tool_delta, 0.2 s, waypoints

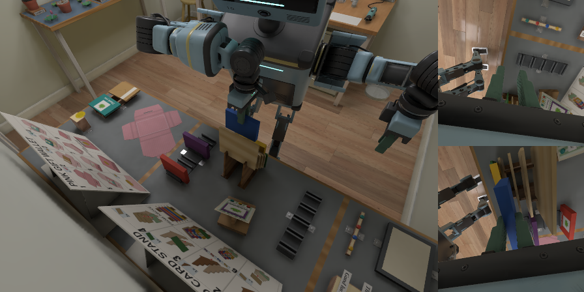R 60 530 519, 0 100 1, -58 0 -81, 15. L 404 485 369, 0 100 0, -58 0 -81, 22. Base. Camera 785, -2 79 61, 100 3 0

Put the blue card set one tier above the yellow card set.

R525502513500500500497 L500500500 B500500500
